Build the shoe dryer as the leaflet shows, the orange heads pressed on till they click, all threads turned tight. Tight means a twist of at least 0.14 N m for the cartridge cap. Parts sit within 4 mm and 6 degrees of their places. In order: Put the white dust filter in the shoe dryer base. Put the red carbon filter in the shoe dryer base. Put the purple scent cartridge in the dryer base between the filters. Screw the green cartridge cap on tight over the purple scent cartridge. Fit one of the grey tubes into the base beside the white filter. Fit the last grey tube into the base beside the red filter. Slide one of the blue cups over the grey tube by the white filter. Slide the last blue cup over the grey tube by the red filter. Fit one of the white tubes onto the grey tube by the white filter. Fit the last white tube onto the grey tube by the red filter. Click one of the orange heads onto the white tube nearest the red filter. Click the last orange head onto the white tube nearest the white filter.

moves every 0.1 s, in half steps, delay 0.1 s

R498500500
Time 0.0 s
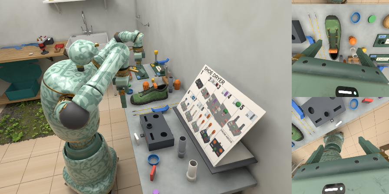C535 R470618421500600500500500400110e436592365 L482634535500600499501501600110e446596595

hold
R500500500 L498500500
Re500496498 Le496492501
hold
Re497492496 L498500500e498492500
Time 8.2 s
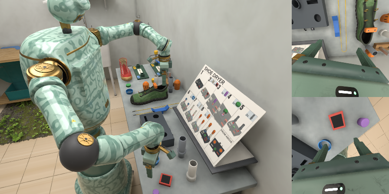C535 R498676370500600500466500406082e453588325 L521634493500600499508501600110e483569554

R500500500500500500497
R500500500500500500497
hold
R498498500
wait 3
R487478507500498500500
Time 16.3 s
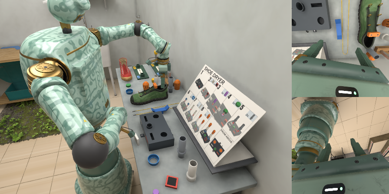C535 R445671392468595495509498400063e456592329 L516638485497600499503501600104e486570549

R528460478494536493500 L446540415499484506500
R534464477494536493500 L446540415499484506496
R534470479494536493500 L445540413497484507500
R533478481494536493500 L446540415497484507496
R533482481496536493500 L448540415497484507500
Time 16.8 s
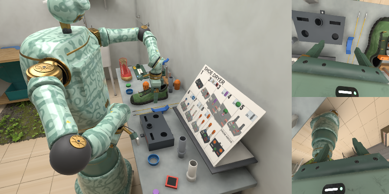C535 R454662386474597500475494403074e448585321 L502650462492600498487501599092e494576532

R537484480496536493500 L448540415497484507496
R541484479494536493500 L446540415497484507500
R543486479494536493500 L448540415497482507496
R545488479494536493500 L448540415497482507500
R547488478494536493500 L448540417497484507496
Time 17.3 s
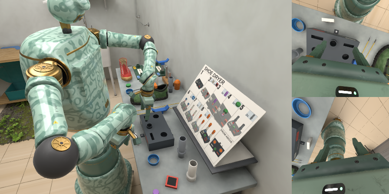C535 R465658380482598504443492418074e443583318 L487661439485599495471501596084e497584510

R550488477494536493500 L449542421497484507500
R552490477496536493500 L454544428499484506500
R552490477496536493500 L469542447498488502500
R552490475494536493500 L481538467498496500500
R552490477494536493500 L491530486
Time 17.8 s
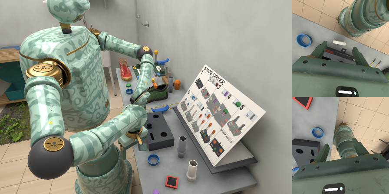C535 R479655373489599504418494443074e442581317 L477673422482598493460499592080e493594494

R550490477494536493500 L498520498
R552490475494536491500 L500510502
R552490475494536491500
R549490478496534493500 L500500500
R543490479497530495500
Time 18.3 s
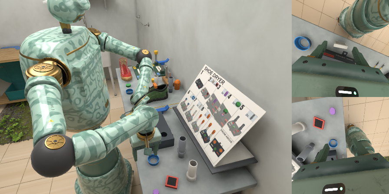C535 R493653367497600502403498474074e444581318 L477676422482598492461500592080e492596493

R533492483497524495500
R522494489497516496500
R513498493497510496500
R507498496498506498500
hold
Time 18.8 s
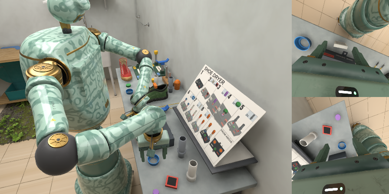C535 R499652364500600500401500488074e445581319 L477676422482598492461500592080e492596493

hold
hold
L501518506
L502534508
L501536506
L500526502498500500482
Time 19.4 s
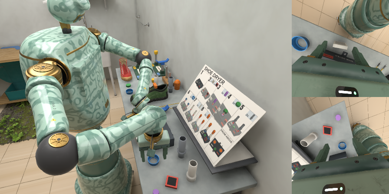C535 R499652364500600500401500489074e446581319 L477680423482598492461500592080e491600493

L498518500
L498510500
hold
R500500500 L500502500
L500500500500500500480
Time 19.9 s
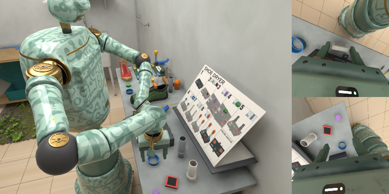C535 R499652364500600500401500489074e446581319 L477684423482598492461500592062e490602494

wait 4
L500500500500500500490
hold
hold
R502502500500506500500 L498474502
R506508501500516500500 L501446504
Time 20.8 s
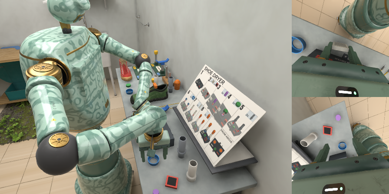C535 R499652364500600500401500489074e446581319 L477684423481598492461500592049e491601494

R510514500498526500500 L505426515
R512518500498532500500 L512422530
R514520499498534502500 L521432551502508500500
R514520499498536502500 L529448570502514500500
R514520499498538500500 L535464581500516502500e506478580
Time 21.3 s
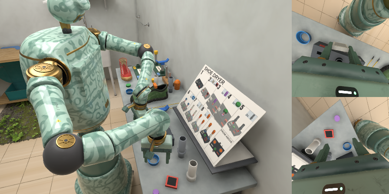C535 R502656363499600499401499513074e448583321 L480667429482598492463501593049e495589502

R514520499498538500500 L536478586500516502500
R516520499498536500500 L533490583502516502500
R516522499498536502500 L529498572502514502500
R514522499498536502500 L521510551
R514520499498536500500 L513518532500502500500
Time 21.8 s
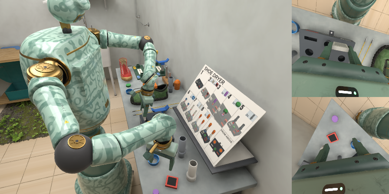C535 R507662363496600499413497550074e453589325 L490661452480598495477500597049e495586523

R514520499498536500500 L507520515
R514520499500536500500 L501516504
R514522497500538502500 L498510500
R516520499498538502500
R514520499498536500500
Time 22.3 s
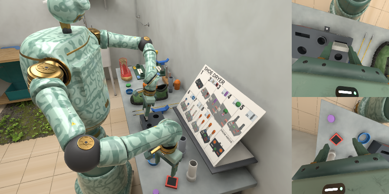C535 R511668362495600499433497574074e455592328 L491666455480598495477500597049e494588525

R514520499498536500500
R514520499498536500500
R516522499498536502500
R516522499498536502500
R515520501498536500500
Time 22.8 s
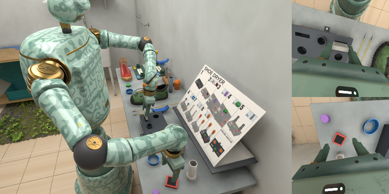C535 R515674362493600500463497593074e458597332 L491666455480598495477500597049e494588525

R514520499498536500500
R514520499498536500500
R514520499498538502500
R516520499498536502500
R514520499498534500500
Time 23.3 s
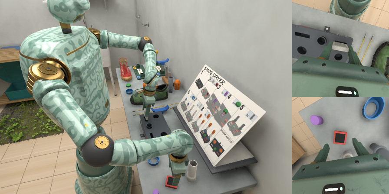C535 R519680361491600502497498600074e461601337 L491666455480598495477500597049e494588525

R512518500498534500500
R510516500498528500500
R508510498498520500500
R506506499500512500500
R504504499500508500500
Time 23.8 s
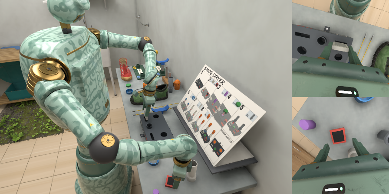C535 R523684361490600503525500597074e463605342 L491666455480598495477500597049e494588525

hold
hold
hold
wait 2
R495516497 L498506502500502500500
R491530494500498500500 L495512507
